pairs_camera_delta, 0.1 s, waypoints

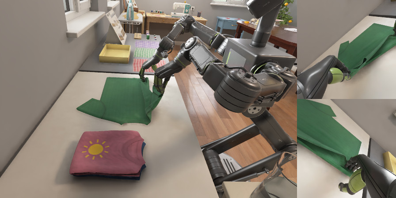R 7 -119 1105, 7 85 52, -100 8 0, 52, tips 15 13 124, 21 80 126, 4 81 125, -13 81 122, -28 83 109. L 59 -44 817, -7 85 52, 100 5 7, 0, tips 15 -43 126, 20 -56 127, 3 -50 126, -12 -47 122, -28 -49 109. Base. Camera 495, 7 -85 -52

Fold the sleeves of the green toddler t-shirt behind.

R: position x=-1 y=+1 z=+0 rotation rx=+0.0 ry=+0.1 rz=-0.1 grip=-1 thumb thumb_x=+0 thumb_y=+0 thumb_z=+0 index index_x=+0 index_y=+1 index_z=-1 middle middle_x=+1 middle_y=+0 middle_z=+0 ring ring_x=+0 ring_y=-1 ring_z=+0 little little_x=+0 little_y=+0 little_z=+0 | L: position x=+16 y=-3 z=+1 rotation rx=+0.0 ry=+0.1 rz=+0.0 thumb thumb_x=+4 thumb_y=-36 thumb_z=-17 index index_x=+0 index_y=+22 index_z=-10 middle middle_x=+2 middle_y=+9 middle_z=-5 ring ring_x=+0 ring_y=-1 ring_z=+0 little little_x=+0 little_y=-1 little_z=+0 | base forward=+0 left=+0 turn_left=+0.0
